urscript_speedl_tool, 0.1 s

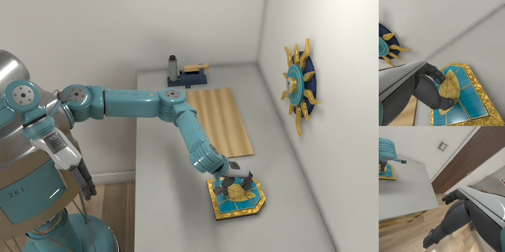R -278 647 490, 0 100 0, 71 0 -71, 96, tips 15 -12 123, 21 106 124, 4 106 125. L 129 923 647, 0 100 0, -91 0 -41, 52, tips 15 -13 125, 24 -81 126, 6 -80 125. Camera 966, -1 70 71, 100 2 0

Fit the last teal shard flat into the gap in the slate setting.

speedl(in_tool([0.000, 0.000, 0.000, 0.00, 0.00, 0.00]), a=5) # right
rq_move(0) # right
set_thumb([0.000, 0.000, 0.000]) # right
set_index([0.000, 0.000, 0.000]) # right
set_middle([0.000, 0.000, 0.000]) # right
speedl(in_tool([0.000, 0.000, -0.022, 0.00, 0.00, 0.00]), a=5) # left
rq_move(99) # left
set_thumb([0.000, 0.000, 0.000]) # left
set_index([0.000, 0.000, 0.000]) # left
set_middle([0.000, 0.000, 0.000]) # left
